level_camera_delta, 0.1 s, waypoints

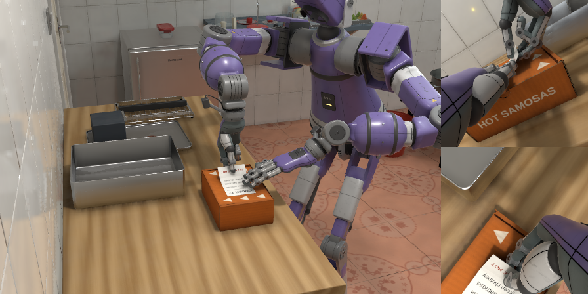R 28 654 1246, 17 74 -65, -22 67 71, 0, tips 15 39 124, 24 52 125, 6 51 125, -10 41 60. L 151 709 1236, -29 96 0, 90 27 34, 30, tips 55 -104 75, 27 -143 97, 5 -153 102, -17 -145 98. Base. Camera 752, 0 43 90, 100 0 0

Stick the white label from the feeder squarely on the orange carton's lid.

R500499500500500500500t501504499i499499499m500498499r500500501 L500520500500500500499t500500499i500500500m500500500r500500500 B500501500
